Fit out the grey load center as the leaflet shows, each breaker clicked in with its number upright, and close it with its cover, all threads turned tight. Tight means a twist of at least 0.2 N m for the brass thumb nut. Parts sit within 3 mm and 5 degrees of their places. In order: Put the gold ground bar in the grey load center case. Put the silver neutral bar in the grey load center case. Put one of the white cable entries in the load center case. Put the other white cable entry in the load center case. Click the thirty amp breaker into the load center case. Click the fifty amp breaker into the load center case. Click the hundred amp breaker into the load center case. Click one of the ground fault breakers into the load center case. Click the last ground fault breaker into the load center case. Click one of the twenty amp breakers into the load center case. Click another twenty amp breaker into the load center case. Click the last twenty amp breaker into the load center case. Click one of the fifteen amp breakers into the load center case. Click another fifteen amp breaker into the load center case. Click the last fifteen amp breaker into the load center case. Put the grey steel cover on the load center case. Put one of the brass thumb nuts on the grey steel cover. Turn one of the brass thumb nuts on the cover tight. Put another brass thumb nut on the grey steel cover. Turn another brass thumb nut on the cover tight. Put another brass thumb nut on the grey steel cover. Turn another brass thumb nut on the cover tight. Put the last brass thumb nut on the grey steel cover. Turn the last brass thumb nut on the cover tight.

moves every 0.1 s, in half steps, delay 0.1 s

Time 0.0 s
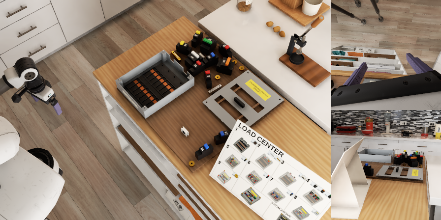C557 R367807455500600500417500556110e295774406

hold
B503501498
B510503495
B521507489
B532511483
B543514477
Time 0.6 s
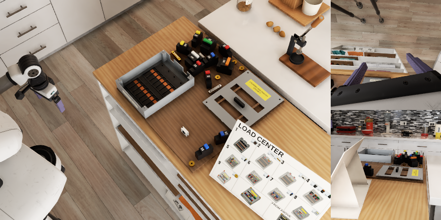C557 R371806460500600500418500557110e297774411

B551516473
B558518469
B563519467
B566520465
B568521464
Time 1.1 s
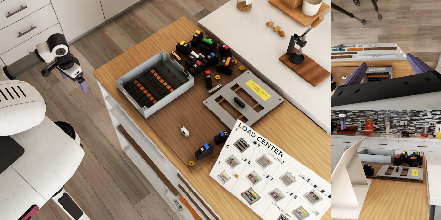C557 R393807484500600500425500566110e314774441

B568521463
B566520464
B562519467
B556517470
B549515474
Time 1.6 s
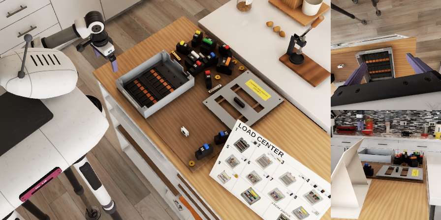C557 R420807508500600499433500574110e339774477

B540513478
B531510484
B520507489
hold
hold
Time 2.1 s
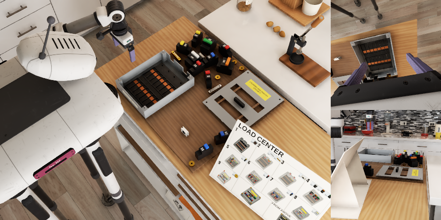C557 R439807522500600499438500579110e356774496

hold
R513488509500490500472 B501500500
R532482522500478500460
R553482538500464500460e549478544
R571488549500452500460e565490565
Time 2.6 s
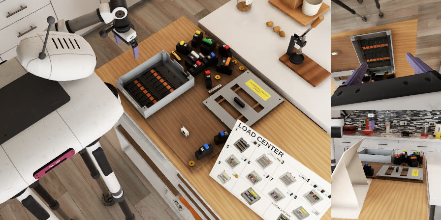C557 R443804524500600499430500572108e359771498

R588494563500444500460e585494577
R599500570502438500460e595496575
R605500572502436500460e601504574
R605500572502434498466e604498562
R603506572502434498500
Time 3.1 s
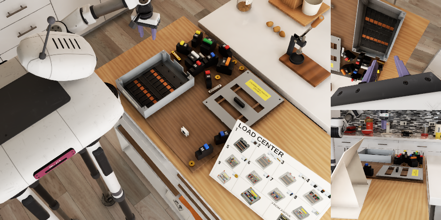C557 R466803541500600499404500528039e380770517

R601514572502434500500
R597532567502434500500
R586554563502434498500
R561572545502440498500
R536574529502446498500
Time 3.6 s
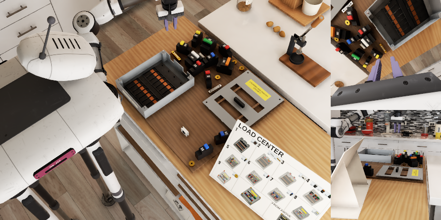C557 R490811558500600499404499471026e405768526

R517562513502456498500e507530515
R506546504502468498500e497534514
R500526500500484500500e495526510
hold
hold
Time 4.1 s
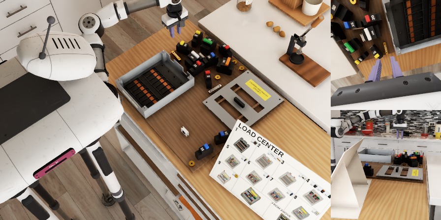C557 R493823560500600500416500445026e409775530

hold
hold
R500508500e500510500
R500520500e500522500
R502536500e500536500
R502548502e498544500
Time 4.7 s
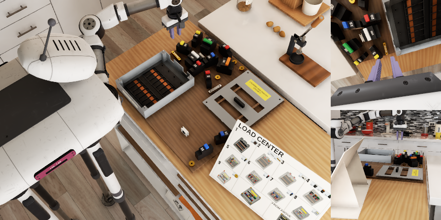C557 R493826560500600500416500445026e409777530

R500556500e498550502
R500552500e498548502
R500542500e498542500
R500538500e498540498
R500542500e498544500
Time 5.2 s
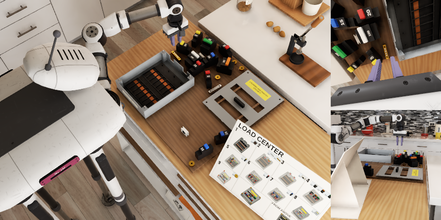C557 R493838560500600500416500445026e409789531

R500542500e498542500
R500542500e498540500
R500538500e498538498
R500540500e498542500
R500538500e498540500
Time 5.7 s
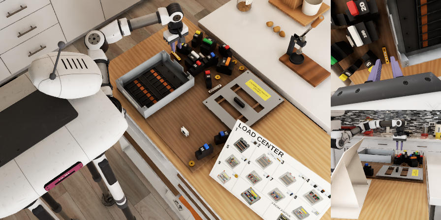C557 R493849560500600500416500445026e409799531

R500532500e500536498
R500518500e500524496
hold
hold
hold
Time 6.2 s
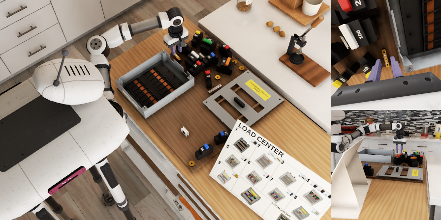C557 R493854560500600500416500445026e409806530

hold
R502514502
R502528502500500498500
R502546502
R500554502
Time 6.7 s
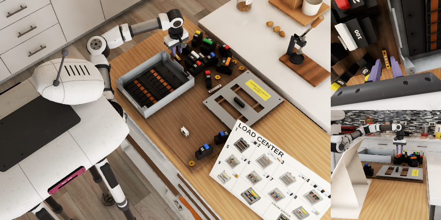C557 R494858560500600500416500445026e409807531

R500546502
R500530500
R500514500
hold
hold
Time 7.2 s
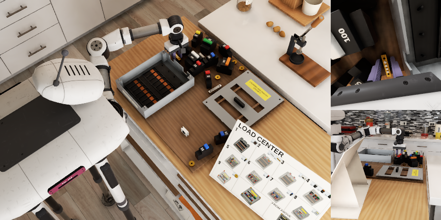C557 R494866561501600500416500445026e408812532

R500500500
R500500500498500500474
hold
R500500500500500500500
hold
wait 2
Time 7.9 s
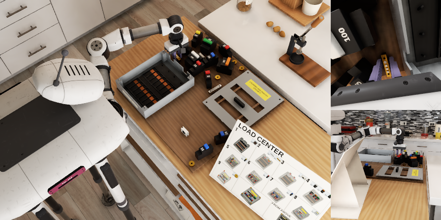C557 R494866561501600499416500445014e408812532

hold
hold
R500492500
R500484500
R500470500
R500458496
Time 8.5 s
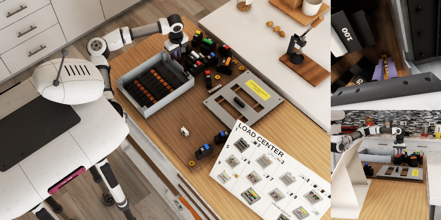C557 R494864561501600499416500445011e408811532

R501434484
R501416462500498500500
R502426426500496500500
R502452390500494500500
R504482370500494500500e484498497
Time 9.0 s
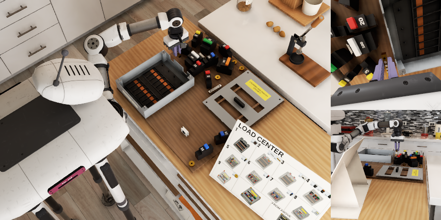C557 R494848550501600500417501444011e407803529

R504502370500494500500e490510503
R504530392498494500500e494512504
R502548420498494500500
R501552454
R502542478498498500500
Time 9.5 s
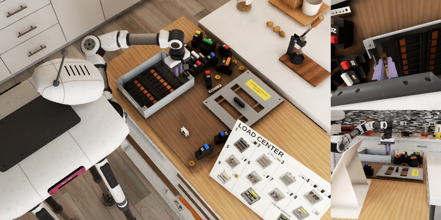C557 R495853523501600500421501439011e405803528

R500524494
R500510498
hold
hold
R500502500
R500508502
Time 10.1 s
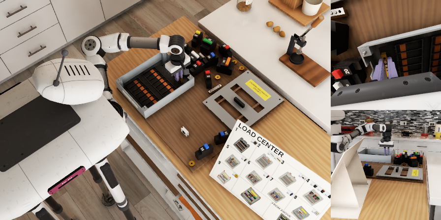C557 R495857522501600500421500439011e405805529

R500512502
R500514500
R500516500
R500516500
R500516500
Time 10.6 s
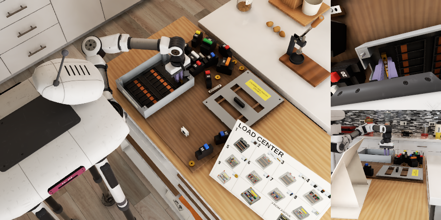C557 R495860522501600500421500439011e404806529

R500514500
R500510500
R500504500502500500500
hold
hold
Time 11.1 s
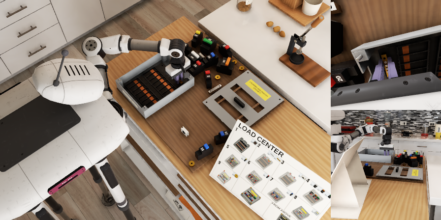C557 R495863522501600500421500439011e404807530

R500502500500500500512
hold
hold
hold
hold
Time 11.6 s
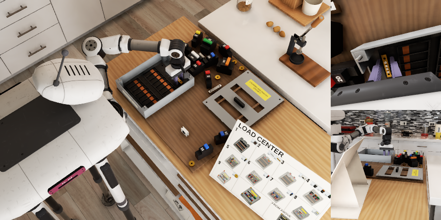C557 R495863522501600500421501439023e404807530

hold
R500482500
R500462500
R500440500
R506428498500500500517
R533430490
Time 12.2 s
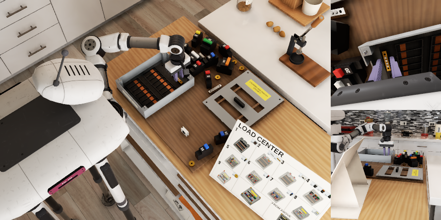C557 R495857522501600500421501439023e405805529

R568444479500502500535e577496512
R599468469498504500500e609508516
R617488465498504500540e626504507
R625500461500506500535
R623508461502506500500
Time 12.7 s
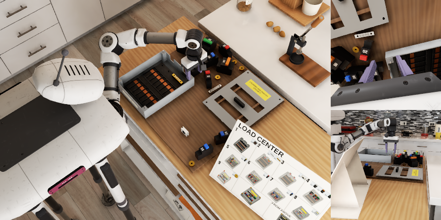C557 R513845517501600499420500440056e424802530

R605524468502506500500
R578538476500506498500
R545544487500504498500
R520540496
R508526499500502500500
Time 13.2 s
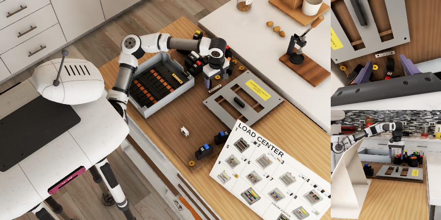C557 R536852510500600500417500445076e448804527

hold
R500502500
hold
R498502502
R500514502
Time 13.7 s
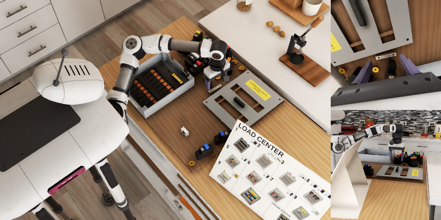C557 R537854509500600500416500445076e449806528

R500528502
R500544500
R500552500
R500546502
R500532502
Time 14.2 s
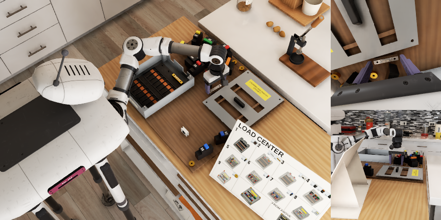C557 R537863510500600500416500445076e449809529

R500514500
hold
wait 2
R500500500500500500460
R500500500500500500460
R500500500500500500460
